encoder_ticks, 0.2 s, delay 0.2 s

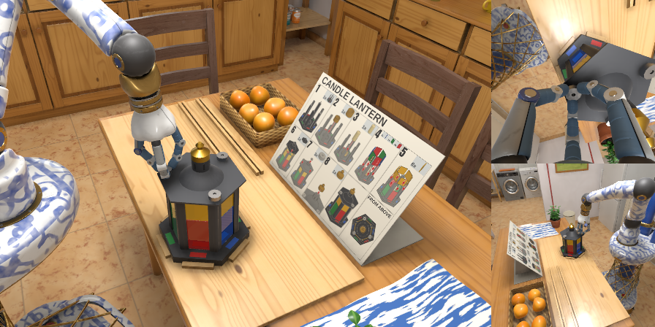R joints -33 40 -98 128 48 60 -21, 307 -248 205, 7 -11 -99, 34 -93 13, 17, tips 0 -16 144, 15 7 145, -16 8 145. Torso joints 500. Base. Camera -148 -806 763, 63 48 -61, 62 -78 3
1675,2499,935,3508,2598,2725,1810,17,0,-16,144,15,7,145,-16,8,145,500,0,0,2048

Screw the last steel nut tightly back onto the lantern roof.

1718,2636,886,3503,2705,2842,2283,1,0,5,133,-14,-1,127,14,-10,122,498,0,0,2048
